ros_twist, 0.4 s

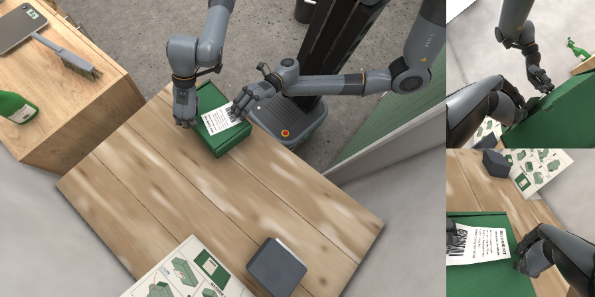R 640 -15 95, -14 -10 -99, 79 59 -17, 10, tips 16 34 123, 25 60 124, 6 60 124, -14 61 121. L 526 61 96, 82 3 -58, -58 -2 -82, 0, tips 17 -38 123, 24 -53 124, 6 -51 124, -13 -47 120. Base. Camera 783 318 754, -20 -27 -94, -76 65 -2

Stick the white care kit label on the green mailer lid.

right_twist: {linear: {x: -0.001, y: -0.007, z: 0.013}, angular: {x: 0.00, y: -0.01, z: 0.01}}
right_gripper: {position: 0.014}
right_thumb: {thumb_x: 0.000, thumb_y: 0.000, thumb_z: 0.000}
right_index: {index_x: 0.000, index_y: 0.000, index_z: 0.000}
right_middle: {middle_x: 0.000, middle_y: 0.000, middle_z: 0.000}
right_ring: {ring_x: 0.000, ring_y: 0.000, ring_z: 0.000}
left_twist: {linear: {x: 0.001, y: 0.000, z: 0.002}, angular: {x: 0.00, y: 0.00, z: 0.00}}
left_gripper: {position: 0.000}
left_thumb: {thumb_x: 0.000, thumb_y: 0.000, thumb_z: 0.000}
left_index: {index_x: 0.000, index_y: 0.000, index_z: 0.000}
left_middle: {middle_x: 0.000, middle_y: 0.003, middle_z: 0.001}
left_ring: {ring_x: 0.000, ring_y: 0.000, ring_z: 0.000}
cmd_vel: {linear: {x: 0.000, y: 0.000}, angular: {z: 0.000}}
